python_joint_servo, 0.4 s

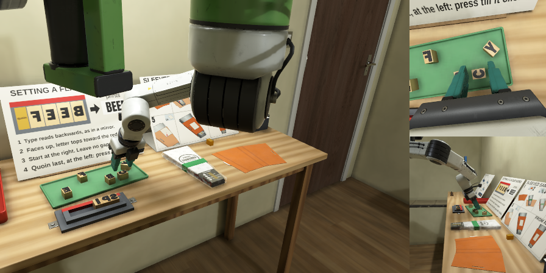R joints 73 87 -110 110 -128 58 67, 797 -169 56, 46 -14 -88, -28 -96 0, 40. Torso joints 417. Base. Camera 109 411 539, 50 -77 -39, -82 -56 6
arm.servo_j([1.279, 1.523, -1.920, 1.920, -2.228, 1.011, 1.166])
arm.gripper.move(0.040)
torso.move(0.417)
base.move(0.000, 0.000, 0.000)

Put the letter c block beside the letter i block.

arm.servo_j([1.276, 1.503, -1.932, 1.909, -2.252, 1.010, 1.177])
